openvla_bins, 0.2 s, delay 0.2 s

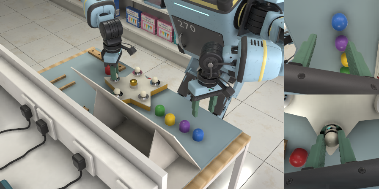R -112 -81 1291, 2 79 62, -18 61 -77, 22. L 202 53 1036, 1 78 62, -93 24 -29, 51. Base. Camera 809, -1 -78 -62

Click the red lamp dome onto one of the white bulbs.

128 128 128 130 199 185 42 128 128 128 128 128 128 119 128 128 128
